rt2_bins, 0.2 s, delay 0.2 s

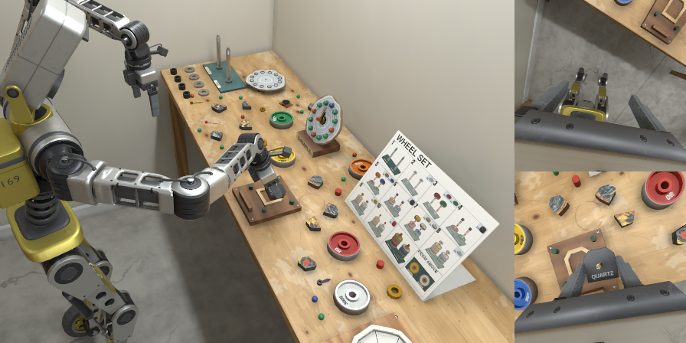R 589 -346 123, 37 -13 -92, -33 -95 0, 55. L 340 -33 363, 0 0 -100, 0 -100 0, 110. Base. Camera -73 -1111 1088, 46 59 -66, 80 -60 2

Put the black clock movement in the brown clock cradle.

0 136 140 108 128 129 132 151 128 128 128 128 128 128 0 128 128 128
